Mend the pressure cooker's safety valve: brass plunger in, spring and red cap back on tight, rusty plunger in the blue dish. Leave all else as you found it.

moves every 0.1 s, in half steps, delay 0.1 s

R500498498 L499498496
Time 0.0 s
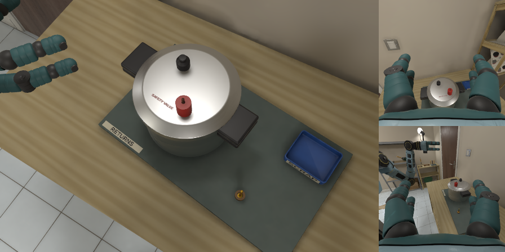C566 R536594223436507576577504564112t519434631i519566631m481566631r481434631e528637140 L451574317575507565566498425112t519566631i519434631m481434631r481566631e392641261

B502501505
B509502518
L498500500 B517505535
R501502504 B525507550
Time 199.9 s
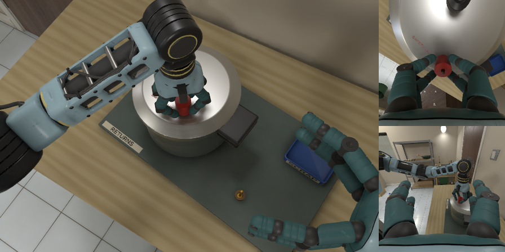C566 R522593277414507551551504586112t519434631i519566631m481566631r481434631e542637196 L489650329500600500598500519022t519519631i519481631m481481631r481518631e424612291

Lt500498500
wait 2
Lt500495500i500504500m500505500r500496500
hold
Lt500495500i500504500r500496500
Lt500501499i500504500m500505500r500496500
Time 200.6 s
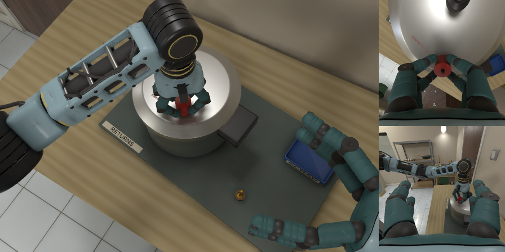C566 R522594277414507551551504586112t519434631i519566631m481566631r481434631e542637196 L489650330500600500598500519013t519514631i519485631m481486631r481515631e424612291

Li500504500m500505500r500496500
Lt500501500i500504500m500505500r500498500
Lt500501500i500504500m500499500r500501500
Lt500499500i500502499m500503499r500496499
Lt500494498i500508497m500509496r500489496
Lt500492497i500511495m500513494r500485494
Lm500511495
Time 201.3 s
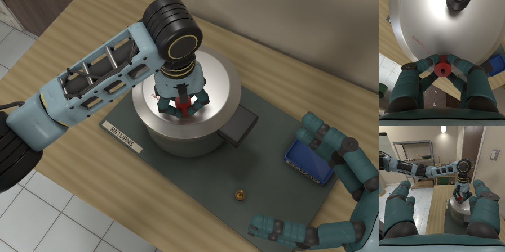C566 R522593277414507551551504586112t519434631i519566631m481566631r481434631e542637196 L489650329500600500598500519009t519514630i519489631m481491630r481512631e424612291

Lt500494498i500511495m500511495
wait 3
Li500510496m500510496
Lt500498499i500506497m500505498r500493497
Lt500502500i500498499m500496500r500501499
Lt499505501i500492501m500491501r500506500
Lt499505501i500492501m500490501r500507500
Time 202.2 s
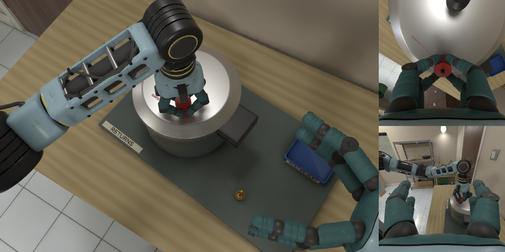C566 R522593277414507551551504586112t519434631i519566631m481566631r481434631e542637196 L489650329500600500598500519009t519514630i519489630m481490630r481512630e424612291

Lt499504501i500492501m500491501r500506501
Li500497501m500496501
Li500499500m500499500r500501500
hold
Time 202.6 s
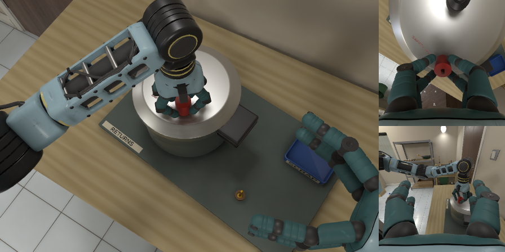C566 R522593277414507551551504586112t519434631i519566631m481566631r481434631e542637196 L489650329500600500598500519020t518518631i519482631m481482631r481518631e424612291

hold
Lt500495500i500505500m500505500r500496500
hold
Lm500505500r500496500
Lt500501500i500505500m500505500r500496500
Li500505500m500505500r500496500
Li500505500m500505500r500495500
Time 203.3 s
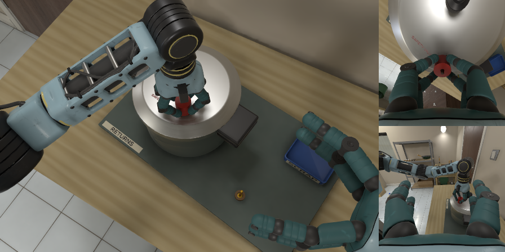C566 R522593277414507551551504586112t519434631i519566631m481566631r481434631e542637196 L489650329500600500598500519012t518517631i519488631m481489631r481514631e424612291

Li500500499m500506500r500501500
Li500499500m500506500
Lt500498499i500504498m500504498r500495498
Lt500493498i500512496m500509495r500487496
Lt500489496i500518493m500515492r500481493
Lt500488495i500518491m500518490r500481491
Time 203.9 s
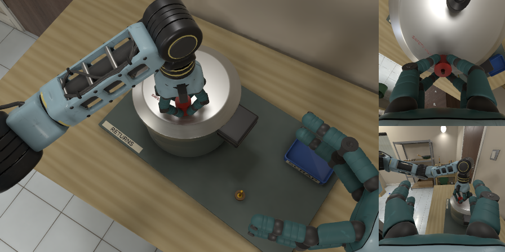C566 R522593277414507551551504586112t519434631i519566631m481566631r481434631e542637196 L489650329500600500598500519007t518514630i519491631m481492631r481511631e424612291

Lm500517491r500483492
Lt500495498i500511495m500511495r500488495
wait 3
Lr500488495
Lt500498500i500507497m500506497r500493497
Lt500502500i500498499m500497499r500501499
Lt500505501i500492500m500490500r500506500
Li500491500m500490500r500507500
Lt499504501i500491501m500490501r500507501
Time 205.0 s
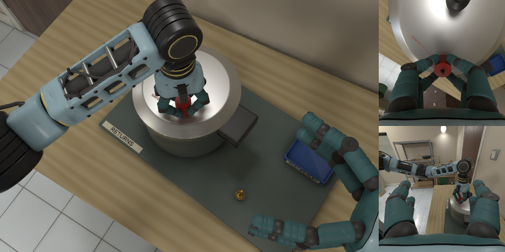C566 R522593277414507551551504586112t519434631i519566631m481566631r481434631e542637196 L489650329500600500598500519015t519517631i519485630m481486631r481515631e424612291

Li500495501m500495501
Lt500501500i500499500m500499500r500501500
Lt500499500
Lt500499500i500501500m500501500
Lt500495500i500505500m500505500r500495500
hold
Lt500495500i500505500m500505500r500495500
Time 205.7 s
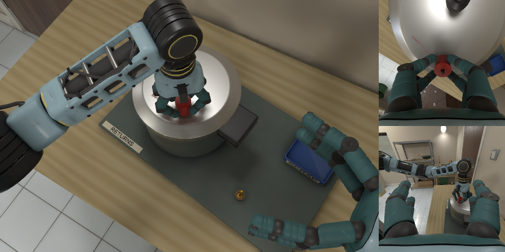C566 R522593277414507551551504586112t519434631i519566631m481566631r481434631e542637196 L489650329500600500598500519014t519515631i519485631m481485631r481516631e424612291

Lt500495500i500505500m500505500r500495500
Lt500495500i500505500m500505500r500495500
Lt500494500i500505500m500505500r500500499
Lt500493500i500499500m500506500
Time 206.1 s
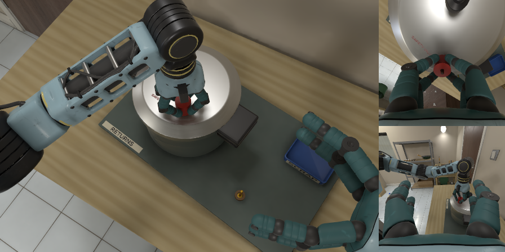C566 R522593277414507551551504586112t519434631i519566631m481566631r481434631e542637195 L489650330500600500598500519008t519512632i519488632m481489632r481513632e424612291

Lt500492499m500506500
Lt500494498i500502499m500505499r500499500
Lt499492496i500510497m500508496r500492498
Lt499489494i500517493m500515492r500485494
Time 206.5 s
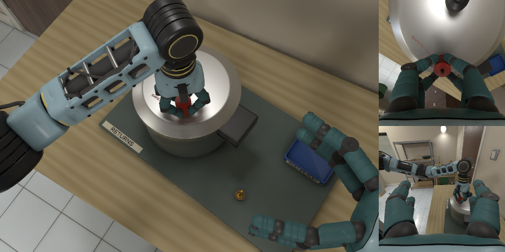C566 R522594277414507551551504586112t519434631i519566631m481566631r481434631e542637195 L489650329500600500598500519005t519510632i519489631m481491632r481513631e424612291

Lt499486493i500520491m500519490r500482492
Lt499488494i500516493m500515492r500486494
Lt499490496i500512495m500512494r500489496
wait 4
Lt499495497i500507496m500507496r500493497
Lt499503499i500498499m500497499r500501499
Lt499508499i500492500m500491500r500506500
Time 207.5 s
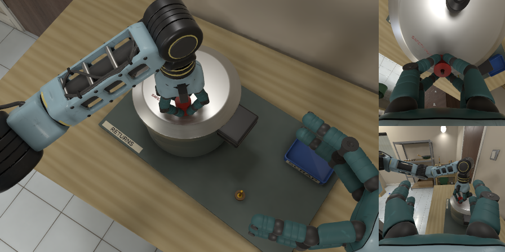C566 R522593277414507551551504586112t519434631i519566631m481566631r481434631e542637196 L489650329500600500598500519004t520510631i519490631m481491631r481512630e424612291

Lt499509500i500492501m500490501r500506501
Lt499508500i500492501m500491501r500506501
Lt499505500i500496500m500496500
Lt500501500i500499500r500501500
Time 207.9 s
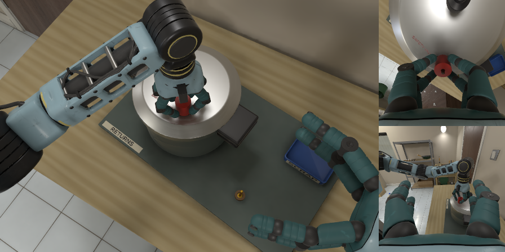C566 R522593277414507551551504586112t519434631i519566631m481566631r481434631e542637196 L489650329500600500598500519022t518520631i519481631m481481631r481518631e424612291

Lt500499500
Lt500498500m500501500
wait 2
Lt500496500i500505500m500505500r500495500
hold
Lt500496500i500505500m500505500r500495500
Lt500501500i500505500m500505500r500495500
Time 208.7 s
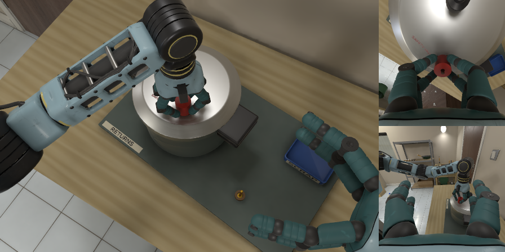C566 R522593277414507551551504586112t519434631i519566631m481566631r481434631e542637196 L489650329500600500598500519014t518516631i519486631m481486631r481515631e424612291

Li500505500m500505500r500495500
Li500505500m500505500r500500499
Li500500499m500506500
Li500499499m500506499r500500499
Lt500497499i500505498m500504498r500494498
Lt500493498i500512496m500509495r500488496
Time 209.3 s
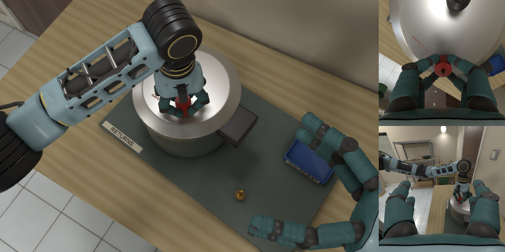C566 R522593277414507551551504586112t519434631i519566631m481566631r481434631e542637196 L488650329500600500598500519012t518517631i519489631m481491632r481514631e424612291

Lt500491497i500515495m500512494r500485495
L498498498m500512494r500487495
hold
Lt500495498i500512494
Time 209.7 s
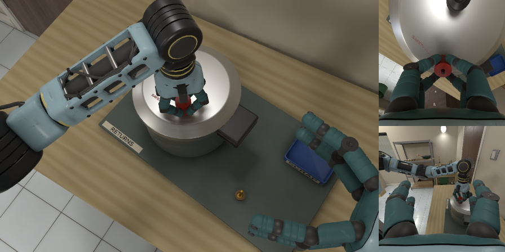C566 R522593277414507551551504586112t519434631i519566631m481566631r481434631e542637196 L488650329500600500598500519006t519513630i519491631m481493630r481511631e424612291

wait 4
Lt500497499i500507497m500506497r500492497
Lt500502500i500498499m500496499r500500499
Lt499504501i500491500m500490500r500506500
Lt499505501i500491500m500490500r500507500
Li500491501m500490501r500507501
Li500496501m500496501r500504501
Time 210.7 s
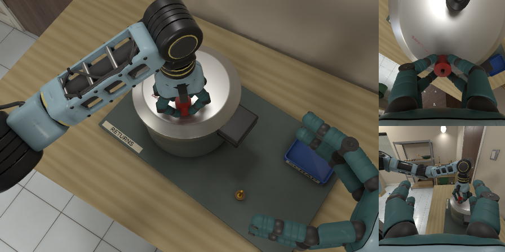C566 R522593277414507551551504586112t519434631i519566631m481566631r481434631e542637196 L489650329500600500598500519019t518518631i519483631m481483631r481517631e424612291

Li500499500r500501500
Lm500501500
Li500501500r500499500
Lt500496500i500505500m500505500r500495500
hold
Lt500496500i500505500m500505500r500495500
Lt500501500i500505500m500505500r500495500
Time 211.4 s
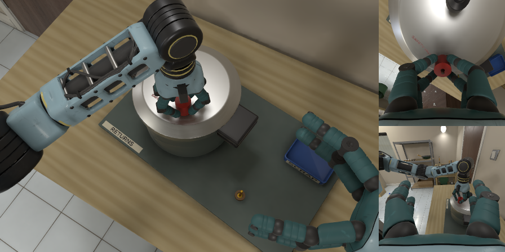C566 R522593277414507551551504586112t519434631i519566631m481566631r481434631e542637196 L489650329500600500598500519014t518516631i519486631m481486631r481514631e424612291

Li500505500m500505500r500495500
Li500503500m500505500r500499500
Li500500499m500505500
Lm500506500r500500499
Lt500498499i500504498m500503498r500495498
Lt500494498i500511497m500508496r500488496
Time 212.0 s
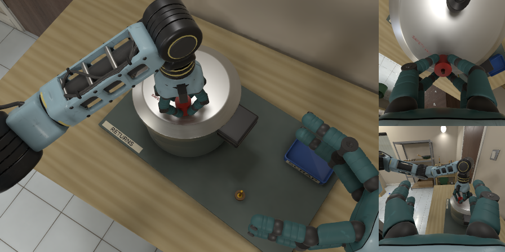C566 R522593277414507551551504586112t519434631i519566631m481566631r481434631e542637196 L489650329500600500598500519013t518517631i519488631m481492632r481513631e424612291

Lt500491497i500515495m500512494r500485494
Li500513495m500512494
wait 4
Lt500497499i500507497m500506497r500492497
Lt500501500i500498499m500496499r500501499
Lt500504501i500492500m500490500r500506500
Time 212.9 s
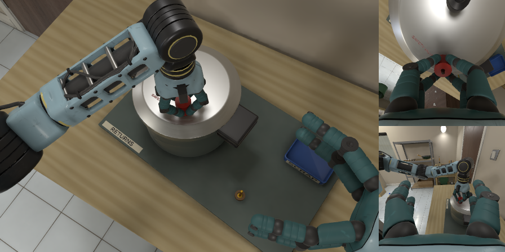C566 R522593277414507551551504586112t519434631i519566631m481566631r481434631e542637196 L489650329500600500598500519008t519514630i519490631m481492630r481511631e424612291

Li500492500m500490500r500507500
Lt500504501i500492501m500490501r500507501
Lt500502501i500496501m500496501
Lt500501500i500499500r500501500
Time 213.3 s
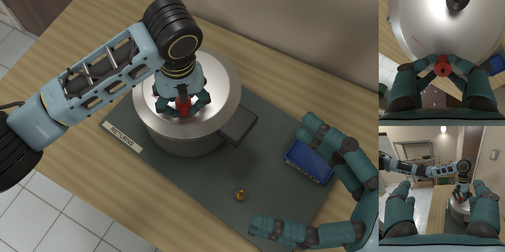C566 R522593277414507551551504586112t519434631i519566631m481566631r481434631e542637196 L489650329500600500598500519020t519518631i519482631m481481631r481518631e424612291

Lt500499500
Lm500501500
Lt500495500i500505500m500505500r500495500
Lt500495500m500505500
Lt500495500i500505500m500505500r500495500
Lt500494500i500505500m500505500r500495500
Lt500494500i500505500m500505500r500495500
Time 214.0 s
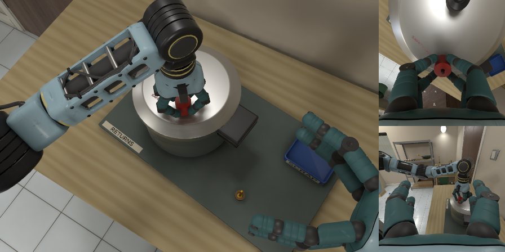C566 R522594277414507551551504586112t519434631i519566631m481566631r481434631e542637196 L489650329500600500598500519011t519514632i519486631m481487631r481514631e424612291

Lt500493499i500501500m500505500r500499500
Lt500492499i500499500m500506500
Lm500507499
Lt499495498i500505498m500505498r500494498
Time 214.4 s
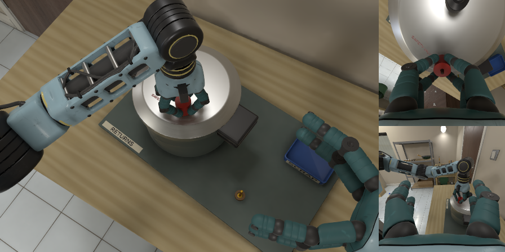C566 R522594277414507551551504586112t519434631i519566631m481566631r481434631e542637195 L489650329500600500598500519007t519510633i519487632m481490632r481513632e424612291

Lt499492495i500512495m500511494r500488495
Lt499488493i500518492m500517491r500482492
Lt499486493i500519491m500518490r500481491
Lt499487494i500517492
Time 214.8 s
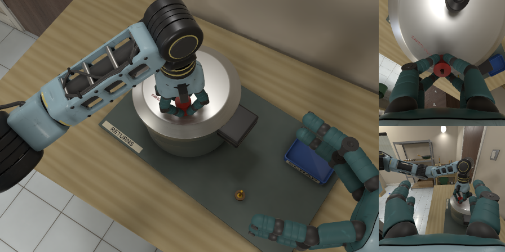C566 R522594277414507551551504586112t519434631i519566631m481566631r481434631e542637195 L489650329500600500598500519002t520508631i519490630m481493631r481510631e424612291

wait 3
Lm500516492r500483492
Lt499493496i500511495m500510494r500489494
Lt499502499i500500499m500499499r500499499
Lt499509500i500493500m500491500r500507500
Lt499509501i500492501m500490501r500507501
Lt499508501i500492501m500490501r500507501
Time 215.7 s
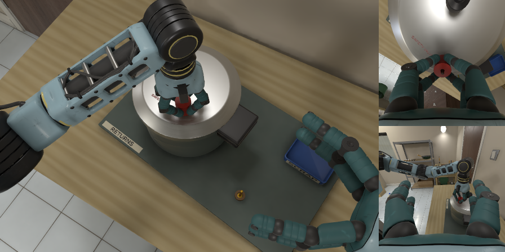C566 R522593277414507551551504586112t519434631i519566631m481566631r481434631e542637195 L489650329500600500598500519011t519514631i519487630m481488630r481514631e424612291

Lt499505500m500494500r500505500
Lt499501500i500499500m500498500r500502500
Lt500499500m500501500r500499500
Lm500501500r500499500
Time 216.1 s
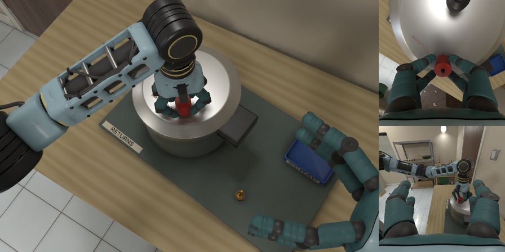C566 R522593277414507551551504586112t519434631i519566631m481566631r481434631e542637196 L489650329500600500598500519020t519518631i519482631m481482631r481518631e424612291

hold
Lt500499500
Lt500494500i500505500m500505500r500495500
hold
Lt500497500i500505500m500505500r500495500
Lt500501499i500505500m500505500r500495500
Li500505500m500505500r500495500
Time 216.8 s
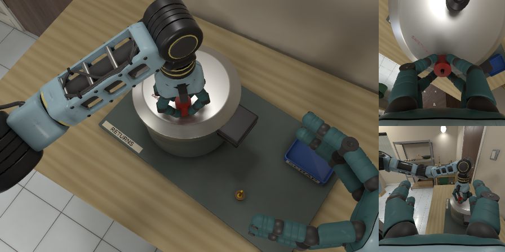C566 R522594277414507551551504586112t519434631i519566631m481566631r481434631e542637196 L489650329500600500598500519012t519515632i519487631m481487631r481513631e424612291

Li500500501m500505500r500499500
Li500499500m500505500
Lm500506500r500500499
Li500503499m500502499r500497499
Lt500495498i500510496m500507496r500490496
Lt500491497i500516493m500513493r500483493
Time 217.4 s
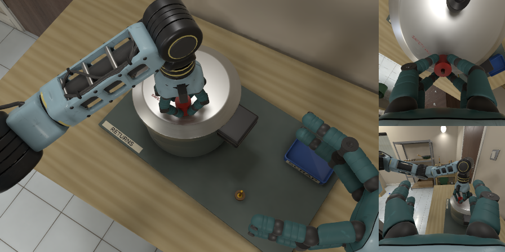C566 R522593277414507551551504586112t519434631i519566631m481566631r481434631e542637196 L489650329500600500598500519011t519516631i519489631m481491631r481513631e424612291

Lt500489496i500518492m500517491r500480491
Lt500494498i500512495m500511495r500487495
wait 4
Lt499498499i500507497m500505497r500492496
Lt499502501i500498500m500496500r500501499
Lt499504501i500492500m500490500r500507500
Lt500504501i500492500m500489500r500507500
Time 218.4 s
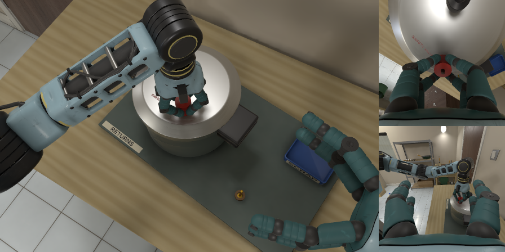C566 R522593277414507551551504586112t519434631i519566631m481566631r481434631e542637196 L489650329500600500598500519009t519514630i519489631m481491630r481512631e424612291

Lt500504501i500492501m500490501r500507501
Lt500503501i500496501m500495501
Lt500501500i500499500m500499500r500501500
Lm500501500
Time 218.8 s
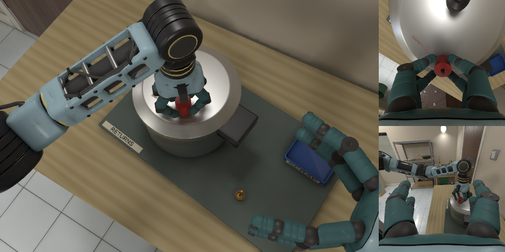C566 R522593277414507551551504586112t519434631i519566631m481566631r481434631e542637196 L489650329500600500598500519020t519518631i519482631m481482631r481518631e424612291

Lt500499500
Lt500495500i500505500m500505500r500495500
Lr500495500
Lt500495500i500505500m500505500r500495500
Lt500500499i500505500m500505500r500495500
Lt500501500i500505500m500505500r500495500
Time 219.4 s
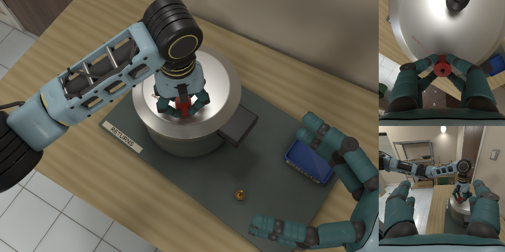C566 R522594277414507551551504586112t519434631i519566631m481566631r481434631e542637196 L489650329500600500598500519011t519514631i519487631m481487631r481514631e424612291

Li500501500m500505500r500499500
Li500499500m500505500
Lm500505500r500500499
Lm500506500
Lt500494498i500508497m500507497r500491497
Lt500490496i500515494m500513493r500484494
Lt500487495i500519491m500517490r500480491
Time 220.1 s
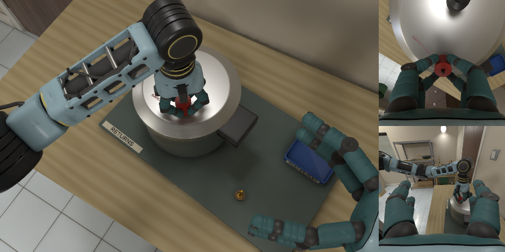C566 R522593277414507551551504586112t519434631i519566631m481566631r481434631e542637196 L489650329500600500598500519009t519515631i519489631m481492632r481512631e424612291

hold
Lt499492497i500514494m500513493r500485493
Lt499495498i500511495m500510495r500488495
hold
hold
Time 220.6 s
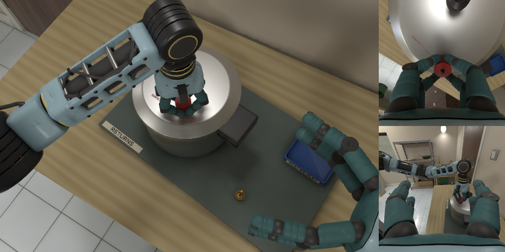C566 R522593277414507551551504586112t519434631i519566631m481566631r481434631e542637196 L489650329500600500598500519005t519512630i519491630m481493631r481510631e424612291

hold
Lr500488495
Lt499497499i500506497m500505497r500493497
Lt499502500i500498499m500496499r500501499
Lt500505500i500493500m500490500r500507500
Lt500505501i500492501m500490501r500507501
Lt500505501i500492501m500490501r500507501
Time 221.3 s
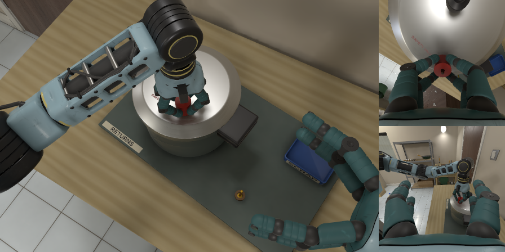C566 R522593277414507551551504586112t519434631i519566631m481566631r481434631e542637196 L489650329500600500598500519015t519516630i519485630m481486631r481515631e424612291

Li500496501m500496501
Lt500501500i500499500m500499500r500501500
Lt500499500
hold
Lt500495500i500505500m500506500r500494500
Lt500495500
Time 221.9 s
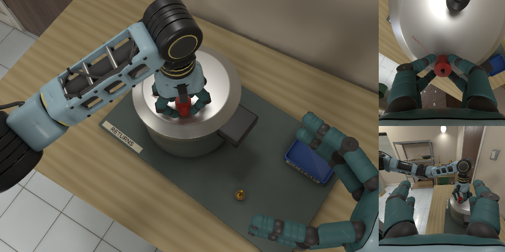C566 R522593277414507551551504586112t519434631i519566631m481566631r481434631e542637196 L489650329500600500598500519018t519517631i519482631m481483631r481517631e424612291

Lt500495500i500505500m500506500r500494500
Lt500495500i500505500m500506500r500494500
Lt500494500i500505500m500506500r500499500
Lt500494500i500501500m500506500
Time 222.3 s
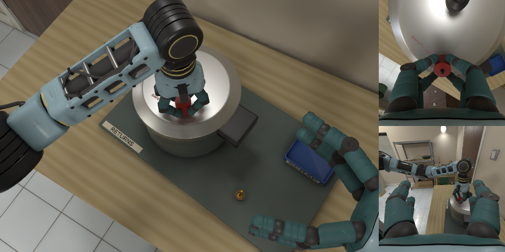C566 R522594277414507551551504586112t519434631i519566631m481566631r481434631e542637196 L489650329500600500598500519009t519513632i519487631m481489632r481512632e424612291

Lt500493499m500507499r500500499
Lt499495499i500502499m500503499r500497499
Lt499492496i500510496m500509495r500489496
Lt499489494i500516493m500515492r500483493
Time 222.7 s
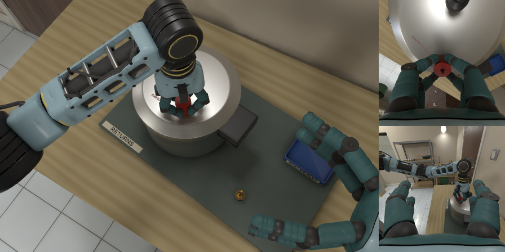C566 R522594277414507551551504586112t519434631i519566631m481566631r481434631e542637195 L489650329500600500598500519006t519511632i519488631m481491632r481512631e424612291

Lt499486493i500519491m500519490r500480491
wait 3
Lt499488494r500483491
Lt499493496i500511495m500511494r500488494
Lt499502499i500500499m500499498r500499498
Lt499508500i500493500m500491500r500507500
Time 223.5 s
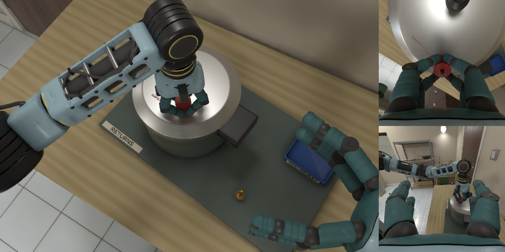C566 R522594277414507551551504586112t519434631i519566631m481566631r481434631e542637195 L489650329500600500598500519005t519511631i519490630m481492631r481511631e424612291

Lt499508500i500492500m500490500r500508500
Lt499507501i500491501m500490501r500507501
Lt499505501i500496501m500494501
Lt500501500m500498500r500501500
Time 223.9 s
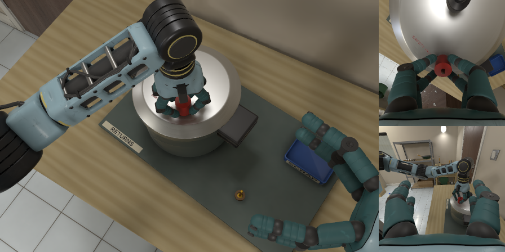C566 R522593277414507551551504586112t519434631i519566631m481566631r481434631e542637196 L489650329500600500598500519022t518520631i519481631m481481631r481519631e424612291

Lt500499500
Li500501500m500501500
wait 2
Lt500494500i500505500m500505500r500495500
Li500505500
Lt500497500i500505500m500505500
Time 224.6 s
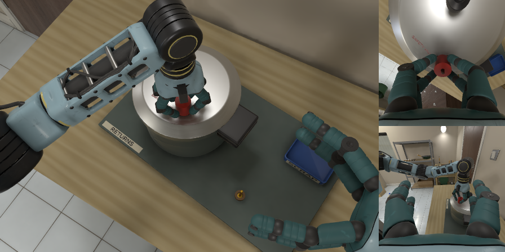C566 R522593277414507551551504586112t519434631i519566631m481566631r481434631e542637196 L489650329500600500598500519014t518515632i519485631m481485631r481515631e424612291

Lt500501499i500505500m500505500r500495500
Li500505500m500505500r500495500
Li500501500m500505500r500499500
Lm500506500r500501500
Lm500506499
